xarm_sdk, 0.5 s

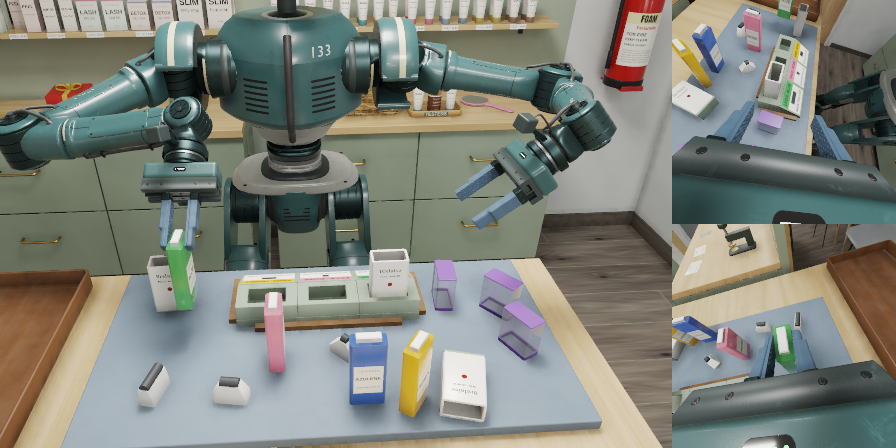R 485 -166 193, 82 -3 -58, -4 -100 0, 24. L 418 289 196, 4 -79 -61, -100 -5 0, 80. Base. Camera 1181 24 640, -85 5 -52, 6 100 0
right.set_servo_cartesian([484.7, -166.3, 192.5, 179.9, -54.7, -2.0])
right.set_gripper_position(183)
left.set_servo_cartesian([418.2, 289.4, 195.5, 180.0, -52.2, -87.3])
left.set_gripper_position(617)
base.move(0.0, 0.0, 0.0)

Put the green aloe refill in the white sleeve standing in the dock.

right.set_servo_cartesian([481.2, -105.2, 245.7, 179.9, -55.0, 19.3])
right.set_gripper_position(153)
left.set_servo_cartesian([418.3, 289.7, 195.3, 180.1, -52.1, -87.5])
base.move(-0.2, -0.2, 0.0)
